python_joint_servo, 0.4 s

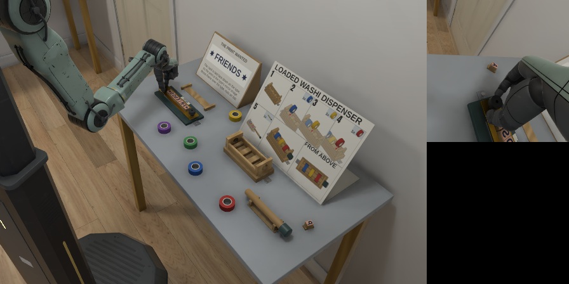R joints 4 11 94 12 -69 -19, 645 17 46, 0 0 -100, 97 25 0, 17, tips 19 31 148, 20 81 150, 8 52 90, -13 48 79. Torso joints 705. Base. Camera -468 -767 996, 65 32 -69, 45 -89 1
arm.servo_j([0.071, 0.186, 1.637, 0.204, -1.209, -0.333])
arm.gripper.move(0.017)
arm.move_thumb(0.019, 0.031, 0.148)
arm.move_index(0.020, 0.081, 0.150)
arm.move_middle(0.008, 0.052, 0.090)
arm.move_ring(-0.013, 0.048, 0.079)
torso.move(0.705)
base.move(0.000, 0.000, 0.000)

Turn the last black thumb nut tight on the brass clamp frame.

arm.servo_j([0.040, 0.171, 1.657, 0.107, -1.191, -0.162])
arm.gripper.move(0.008)
arm.move_thumb(0.019, 0.036, 0.149)
arm.move_index(0.020, 0.076, 0.150)
arm.move_middle(0.008, 0.052, 0.089)
arm.move_ring(-0.013, 0.048, 0.080)
